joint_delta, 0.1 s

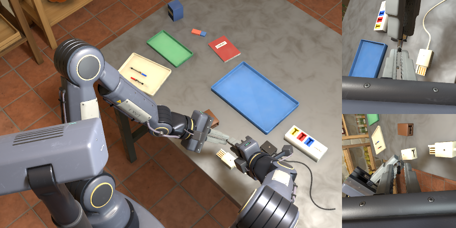R joints -26 41 -14 105 76 43 135, 468 83 973, 12 84 -53, 2 -54 -84, 17. L joints 10 21 7 134 141 23 126, 468 126 954, 68 -46 -57, -73 -30 -62, 7. Torso joints 506. Camera -40 -347 2158, 31 45 -84, 79 -62 -4

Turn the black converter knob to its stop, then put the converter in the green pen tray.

R500500500500500500500489 L500500500500500500500493
